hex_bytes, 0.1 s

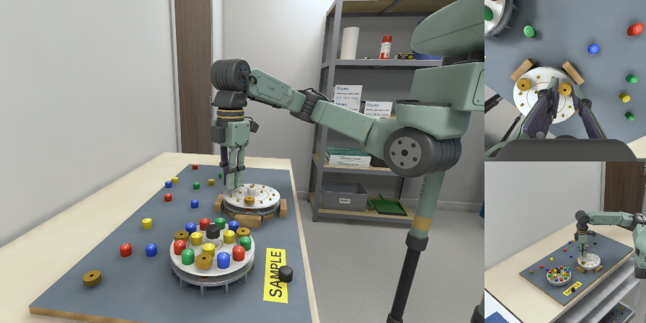R -26 224 594, 0 100 0, -66 0 75, 22. Base. Camera 315, 1 28 96, 100 -2 0

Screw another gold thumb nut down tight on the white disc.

7FC809812800800800FFF800800800
